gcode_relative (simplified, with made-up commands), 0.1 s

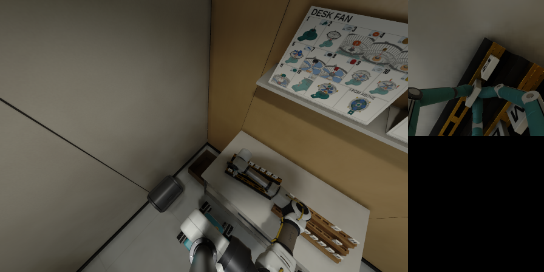R 472 101 57, -1 -2 -100, 99 15 -2, 3, tips 0 -11 198, 4 5 197, -4 5 197. Base. Camera 35 44 1127, 41 37 -83, 67 -74 0

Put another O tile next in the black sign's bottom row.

G91 G1 X0.0 Y0.0 Z1.0 A0.0 B0.0 C0.0 S0.0
M100 (thumb) 0.0 -15.0 6.0
M100 (index) 16.0 11.0 9.0
M100 (middle) -16.0 11.0 9.0
